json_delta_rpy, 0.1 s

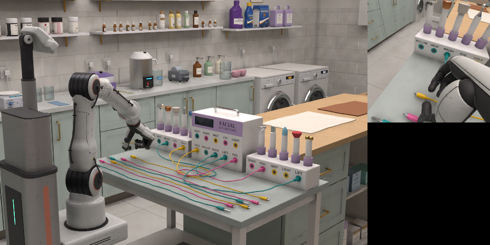R 552 302 50, -6 41 -91, 100 0 -6, 13, tips 25 42 154, 25 91 156, 9 62 105, -14 57 94, -31 55 84. Base. Camera -1011 -1598 746, 69 69 -22, 70 -71 0

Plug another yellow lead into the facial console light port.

{"arm": {"position": {"x": 0.0, "y": 2.2, "z": -3.7}}}
